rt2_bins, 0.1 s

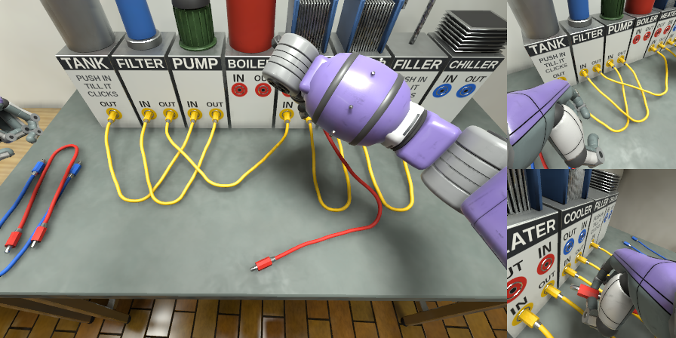R 594 -147 128, 33 6 -94, 16 -99 0, 2, tips 17 34 106, 19 59 108, 6 45 62, -10 44 56. L 425 397 192, -26 -41 -87, -96 18 21, 16, tips 17 -25 106, 17 -69 108, 6 -43 74, -10 -40 66. Base. Head 0 52. Camera 142 0 502, 62 0 -79, 0 -100 0

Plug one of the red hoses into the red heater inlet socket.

0 139 126 127 126 128 120 255 128 128 128 128 128 128 128 128 128 128 128 128 128 128 128 128 128 128 212 128 128 128 128 128 128 128 128 128 128 128 128 128 128 128 128 128
